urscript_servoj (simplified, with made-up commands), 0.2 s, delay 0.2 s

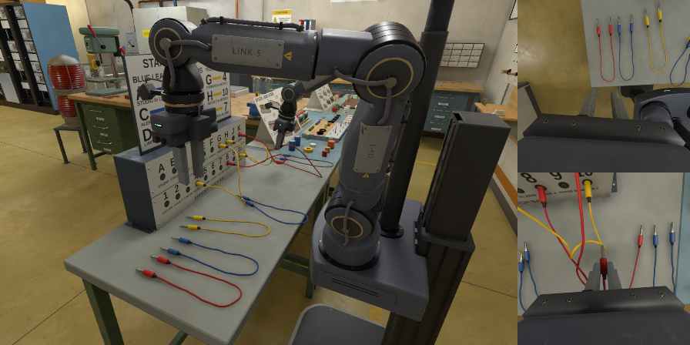R joints -49 15 -56 111 -9 46 -1, 431 -256 141, 21 -1 -98, -1 -100 1, 12. L joints -3 -3 -19 82 -20 94 -27, 342 419 313, 0 1 -100, -15 -99 -1, 26. Torso joints 524. Base. Camera 19 797 544, 39 -81 -43, -90 -44 1
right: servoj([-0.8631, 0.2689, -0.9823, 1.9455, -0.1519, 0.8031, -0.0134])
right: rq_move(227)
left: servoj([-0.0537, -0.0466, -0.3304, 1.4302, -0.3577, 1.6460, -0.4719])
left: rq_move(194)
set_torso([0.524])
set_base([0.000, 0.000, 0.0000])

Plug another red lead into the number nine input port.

right: servoj([-1.2079, 0.1458, -1.1274, 2.1503, -0.5023, 0.5045, 0.4200])
right: rq_move(255)
left: servoj([-0.0533, -0.0449, -0.3309, 1.4291, -0.3567, 1.6456, -0.4725])
set_base([0.000, 0.000, 0.0001])
